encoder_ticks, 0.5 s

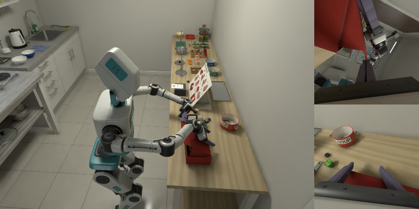R joints 91 10 -104 70 -120 48 73, 693 25 71, 64 23 -73, 13 -97 -19, 100. L joints 64 42 -77 67 -8 79 17, 493 79 181, -20 -97 10, 50 -2 87, 2. Torso joints 298. Base. Camera 313 -1010 1166, -1 80 -61, 100 0 0
3081,2161,870,2839,683,2591,2875,100,2782,2527,1169,2812,1962,2944,2236,2,298,0,0,2048

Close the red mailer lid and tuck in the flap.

3079,2160,867,2842,671,2591,2888,100,2763,2520,1212,2806,1854,2953,1877,0,297,0,0,2048
